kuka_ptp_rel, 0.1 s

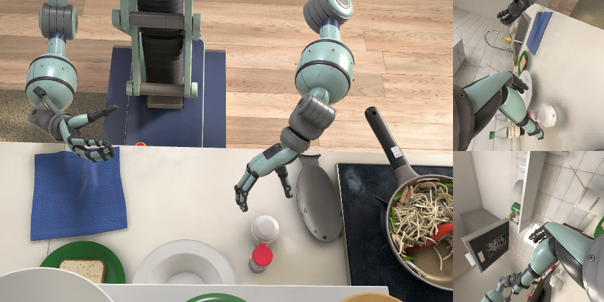R joints 26 5 -6 73 128 -53 -15, 622 -58 193, -10 93 36, 95 -2 32, 96, tips 15 -12 123, 21 106 124, 4 106 125, -12 107 122. L joints 64 39 -51 66 84 -54 -79, 749 285 124, 59 11 -80, -20 98 -1, 93, tips 15 7 125, 21 -102 125, 4 -101 126, -13 -100 122. Torso joints 413. Camera 1122 124 1112, -44 7 -90, 0 100 7

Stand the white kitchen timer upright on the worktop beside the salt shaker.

L: PTP_REL {A1 0.10, A2 0.75, A3 0.09, A4 1.75, A5 -0.38, A6 -0.48, A7 1.44}
L: GRIP(89.9)
L: SET_index({index_x 0.1, index_y 1.7, index_z -0.3})
